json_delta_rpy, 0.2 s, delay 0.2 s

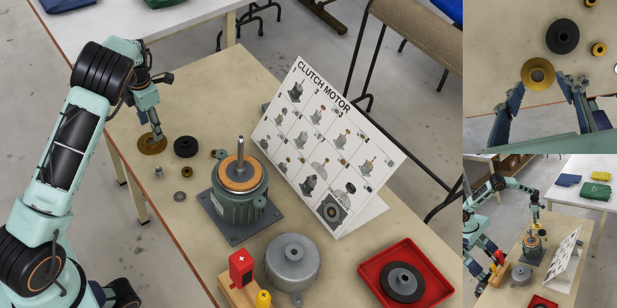R 437 387 85, 4 0 -100, 7 -100 0, 68. Base. Camera 140 -520 1130, 33 52 -79, 84 -54 0

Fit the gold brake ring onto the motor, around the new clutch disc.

{"arm": {"position": {"x": 0.1, "y": 0.5, "z": -1.2}, "rotation": {"roll": -0.3, "pitch": 0.1, "yaw": -0.4}}}
